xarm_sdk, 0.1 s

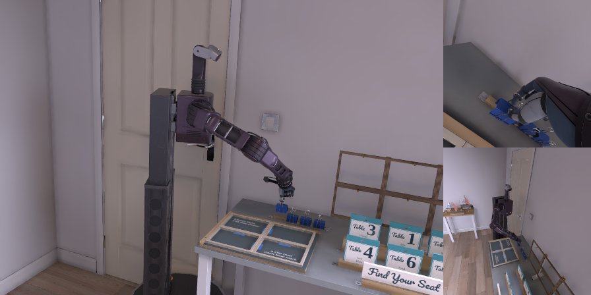R 479 -84 110, 2 4 -100, 38 92 4, 0, tips 16 34 102, 18 52 104, 5 38 53, -9 36 47, -18 35 43. Base. Camera 170 -1879 838, 0 97 -26, 100 1 6
arm.set_servo_cartesian([478.7, -84.5, 110.2, 177.4, -0.1, 157.5])
arm.set_gripper_position(0)
arm.move_thumb(16.0, 33.9, 102.3)
arm.move_index(17.5, 52.3, 103.6)
arm.move_middle(5.4, 38.0, 52.6)
arm.move_ring(-8.9, 35.8, 47.3)
arm.move_little(-18.5, 35.3, 43.0)
base.move(0.0, 0.0, 0.0)

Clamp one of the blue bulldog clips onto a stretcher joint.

arm.set_servo_cartesian([478.2, -144.7, 115.7, 172.9, -0.7, 156.5])
arm.move_thumb(9.2, 38.8, 102.9)
arm.move_index(17.2, 42.7, 103.1)
arm.move_middle(5.4, 38.1, 52.6)
arm.move_ring(-9.1, 36.0, 47.1)
arm.move_little(-18.1, 35.3, 43.0)
base.move(-0.2, 0.1, 0.0)
